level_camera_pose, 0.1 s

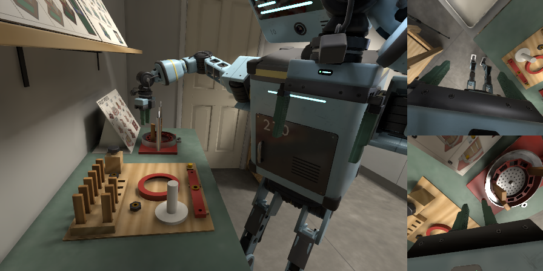R -265 320 1033, 0 100 0, 31 0 95, 30. L 186 110 324, 0 100 0, -69 0 72, 110. Base. Camera 494, 3 34 94, 100 -8 0
R434580508500600500531500595030 L546528331500600500431500572110 B500500500

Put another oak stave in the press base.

R433580492500600500525500597030
